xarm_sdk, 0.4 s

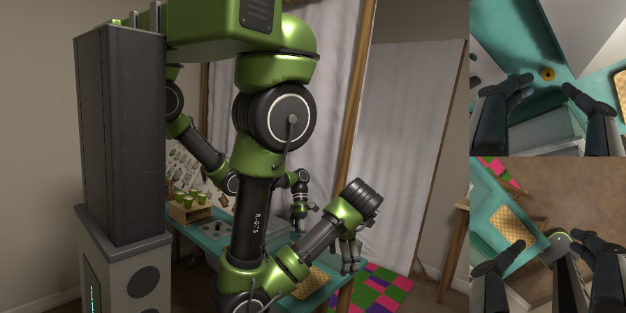R 390 -252 1002, 16 -2 -99, -57 -82 -8, 69, tips 0 -44 145, 12 43 147, -12 42 147. L 633 53 866, 2 3 -100, -59 -81 -4, 43, tips 0 30 145, 12 -30 146, -12 -30 146. Base. Camera -296 -549 1436, 65 72 -23, 75 -66 6
right.set_servo_cartesian([390.2, -251.9, 1002.3, -175.6, -8.0, -35.4])
right.set_gripper_position(466)
right.move_thumb(0.0, -43.7, 145.3)
right.move_index(11.5, 42.7, 146.5)
right.move_middle(-11.5, 42.4, 146.7)
left.set_servo_cartesian([633.3, 53.4, 865.8, -177.9, 0.1, -36.0])
left.set_gripper_position(291)
left.move_thumb(0.0, 30.3, 144.9)
left.move_index(11.5, -29.9, 146.4)
left.move_middle(-11.5, -29.9, 146.1)
base.move(0.0, 0.0, 0.0)

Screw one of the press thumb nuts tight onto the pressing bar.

right.set_servo_cartesian([390.3, -252.0, 1002.2, -175.6, -8.0, -35.4])
right.set_gripper_position(467)
right.move_thumb(0.0, -43.8, 145.2)
right.move_index(11.5, 43.0, 146.5)
right.move_middle(-11.5, 42.8, 146.7)
left.set_servo_cartesian([633.2, 53.0, 847.9, -177.9, 0.1, -36.5])
left.set_gripper_position(292)
left.move_thumb(0.0, 30.4, 144.8)
left.move_index(11.5, -30.3, 146.3)
left.move_middle(-11.5, -29.2, 146.0)
base.move(0.0, -0.1, 0.0)
